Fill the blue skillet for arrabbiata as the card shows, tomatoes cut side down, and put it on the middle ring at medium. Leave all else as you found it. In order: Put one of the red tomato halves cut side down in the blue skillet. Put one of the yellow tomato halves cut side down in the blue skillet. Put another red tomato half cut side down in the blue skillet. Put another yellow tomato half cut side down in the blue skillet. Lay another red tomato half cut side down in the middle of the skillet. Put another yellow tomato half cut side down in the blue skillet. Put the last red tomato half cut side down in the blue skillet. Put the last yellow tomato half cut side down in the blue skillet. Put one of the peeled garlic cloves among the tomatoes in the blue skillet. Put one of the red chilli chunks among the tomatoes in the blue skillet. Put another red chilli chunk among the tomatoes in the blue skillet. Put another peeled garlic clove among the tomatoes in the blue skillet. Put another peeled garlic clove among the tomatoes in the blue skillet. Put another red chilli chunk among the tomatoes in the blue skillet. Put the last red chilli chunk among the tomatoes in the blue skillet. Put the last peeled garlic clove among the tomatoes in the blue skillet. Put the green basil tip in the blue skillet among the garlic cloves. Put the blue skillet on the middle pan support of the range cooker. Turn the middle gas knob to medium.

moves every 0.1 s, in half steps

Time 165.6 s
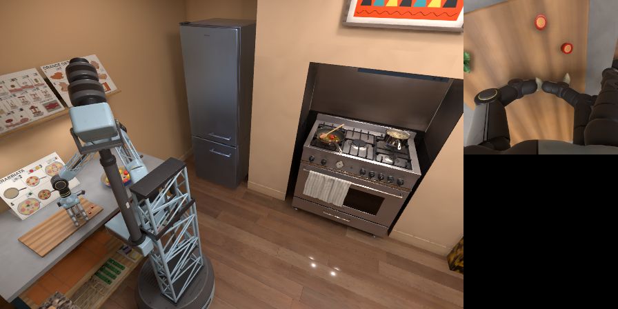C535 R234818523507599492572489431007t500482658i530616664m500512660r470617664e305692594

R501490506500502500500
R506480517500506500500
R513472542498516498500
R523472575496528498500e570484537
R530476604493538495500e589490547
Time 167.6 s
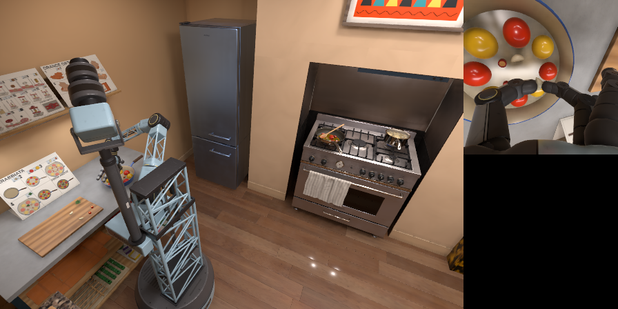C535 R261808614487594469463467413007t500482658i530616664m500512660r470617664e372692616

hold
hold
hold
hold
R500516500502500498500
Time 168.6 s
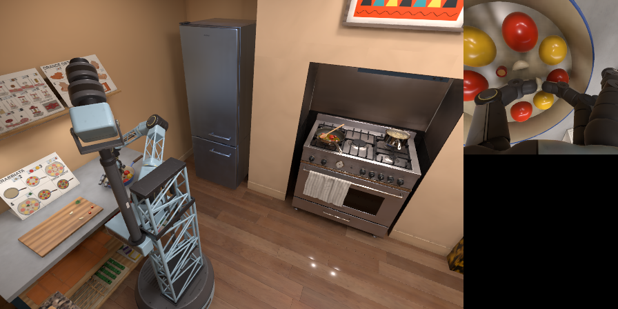C535 R261819614488595472462470412007t500482658i530616664m500512660r470616664e369695617

R500510500r500501499
Rt500499500m500501500r500501500
hold
Rt500498500
Rt500497500i500503498m500505500r500504497
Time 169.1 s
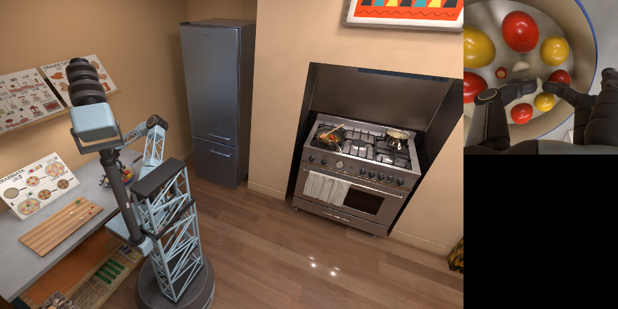C535 R261820614488595473462470412009t500481658i530616664m500513660r470616664e368696618

Rt500497500i500506495m500506500r500506495
Rt500499500i500506495r500506495
Ri500505496
hold
Rr500503497
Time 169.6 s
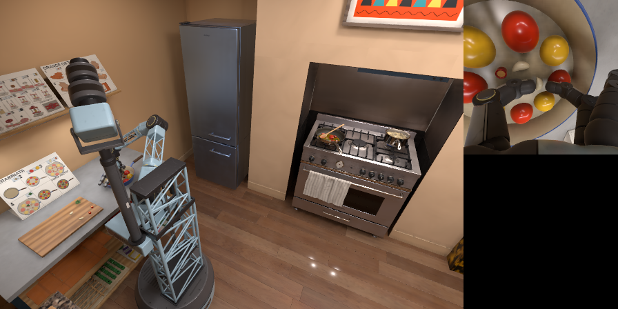C535 R261820614488595473462470412016t500479658i530624658m500518660r470621661e368696618

Rr500503497
hold
Rr500504496
hold
R500498498r500505496
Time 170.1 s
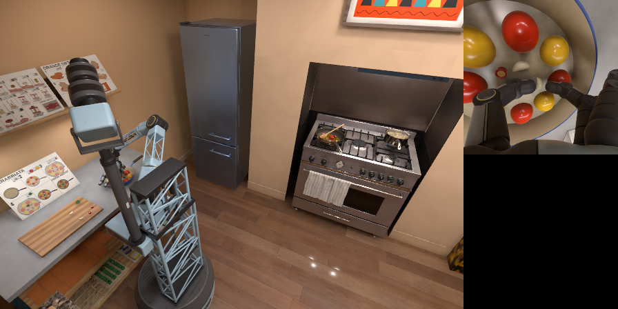C535 R261820614488596473462470412016t500479658i530624658m500518660r470619662e368696617

R500484496
R497466488500496500500t500499500m500502500e509484493
R493452461502488500500t500495500i500500499m500505500e499472488
R485450428504480498500i500501499e486462480
R478460399504474498500r500502498e468460478
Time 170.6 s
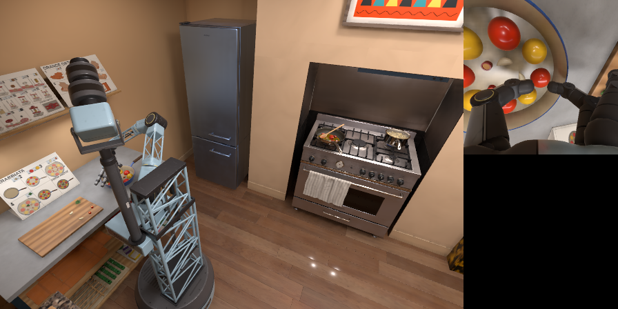C535 R259810604491596474471472408024t500475658i530624657m500523660r470623659e368690615

R476472384504470498500e456466479
R478482381502468498500r500503498
R477486376502468498500r500503497
R477488376504468500500r500502498
R476490378504468500500e436482478
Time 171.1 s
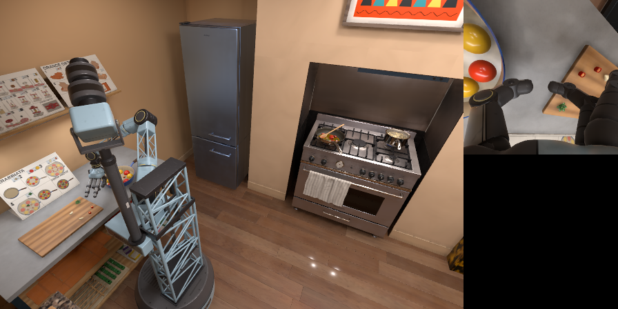C535 R254806575498597476496476403026t500474658i530625657m500523660r470624657e354681608

R476492378504468500500e432490480
R474494380504468500500e426492475
R477494376504468500500e421492470
R477496376504468500500e417494466
R476498378504468500500e416498464
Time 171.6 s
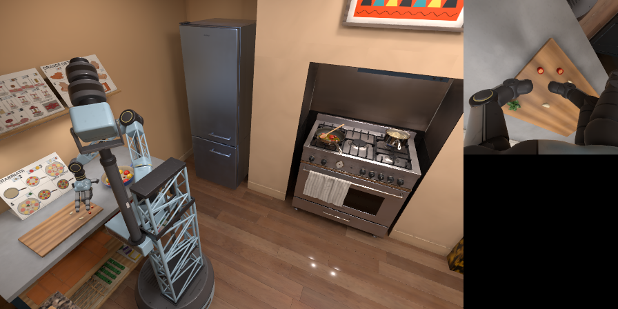C535 R247805540505598482527481406026t500474658i530625657m500523660r470625657e334678601

R476502380502468500500
R479504387502470502500
R482506401502474502500
R487506428502482502500
R491508459500490502500
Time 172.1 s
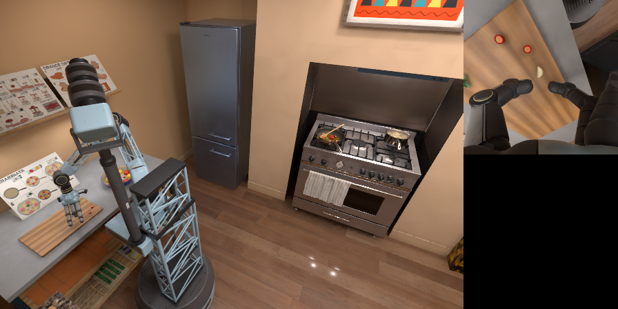C535 R242806515507599486548484413026t500474658i530625657m500523660r470625657e314679590

R498504484e486510498
R501500494500498500500
R500500500500500500500
hold
R500500502
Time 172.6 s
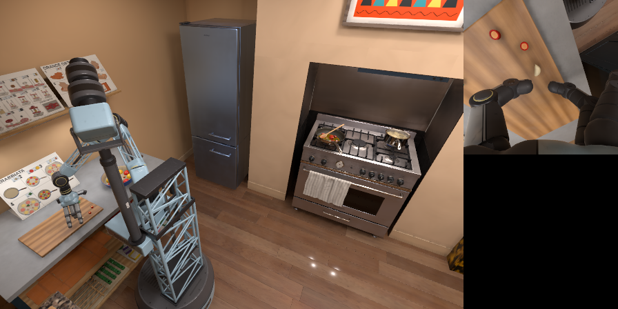C535 R242807514507599486548484414026t500474658i530625657m500523660r470625657e312680590

hold
hold
R506512503
R509528507500502500500
R509544507
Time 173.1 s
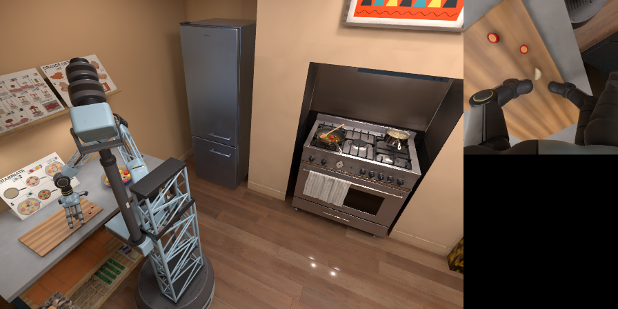C535 R243809514507599486548484414026t500474658i530625657m500523660r470625657e311680590

R507550505
R504542502
R502526502
Re497510506
hold
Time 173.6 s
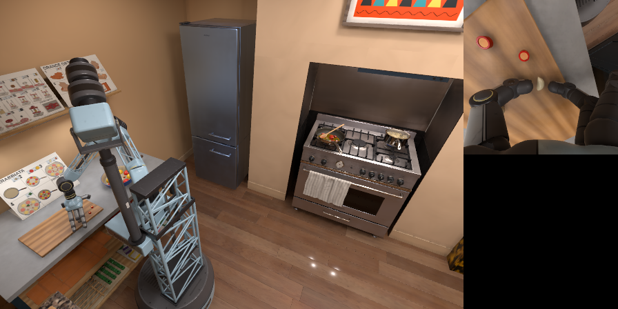C535 R244818515507599486548484414026t500474658i530625657m500523660r470625657e308685591

R500500500
Rt500502500m500498500
Rt500506500m500495500
Rm500495500
Rm500495500
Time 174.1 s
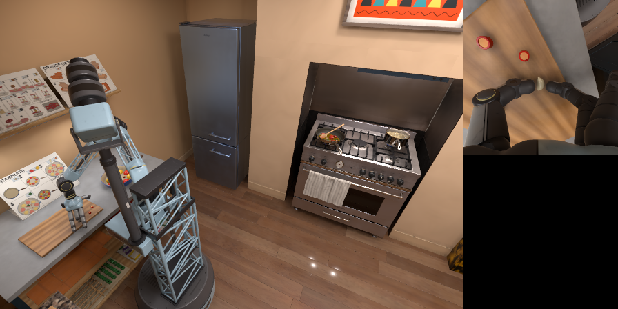C535 R244818515507599486548484414018t500478658i530625657m500520660r470625657e308685591

Rt500503500m500495500
Rt500503500m500495500
Rt500503500m500495500
Rt500504500m500495500
Rt500504500m500495500
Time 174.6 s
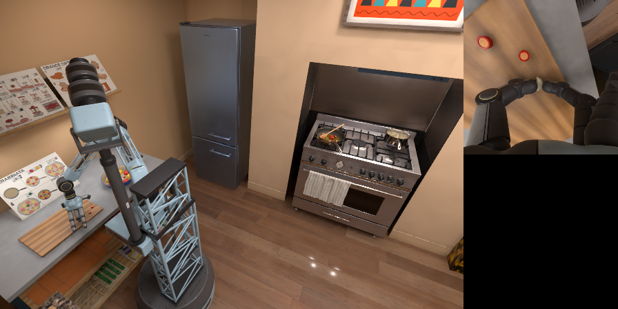C535 R244818515507599486548484414007t500482659i530625657m500513660r470625657e308685591

Rt500501499m500498499
Ri500498502m500497498r500498502
Ri500496503r500495504
Ri500496503r500495505
Ri500497503
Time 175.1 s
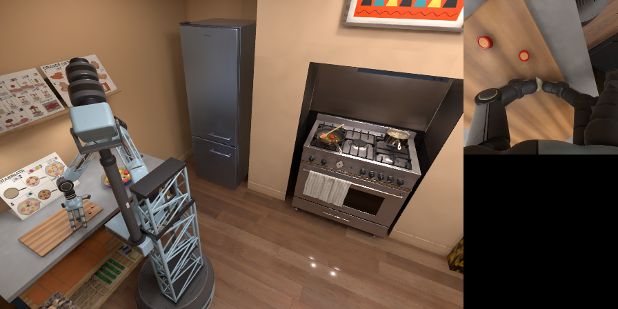C535 R244818515507599486548484414007t500482658i530621660m500512660r470620661e308685591

Ri500495504m500498499r500495503
Rr500498502
Ri500497502r500497502
Ri500498501
R502498500r500501499
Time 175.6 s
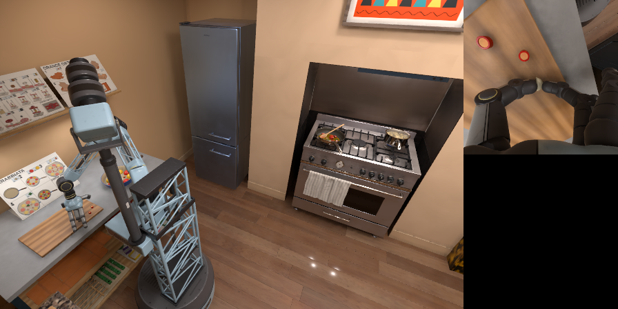C535 R244818515507599486548484414007t500482658i530616664m500512660r470613667e308685591

R502494500500502500500
R501486508500506500500
R502478520500510500500
R506474551500526500500
R510476582498544500500
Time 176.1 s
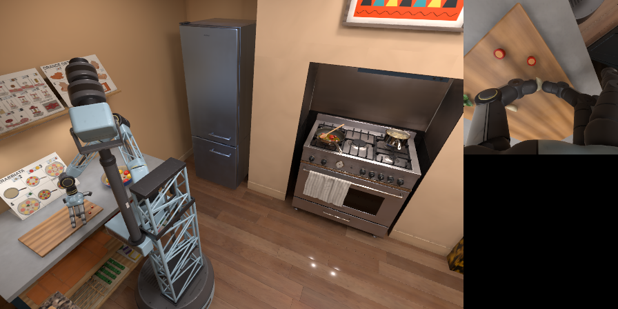C535 R244814520506599485539484409007t500482658i530615664m500512660r470617664e314681592

R514480604498554500500e585470528
R514484615498560500500e588474525
R512486616500562500500e582472518
R514488617500562500500
R514490617500560500500
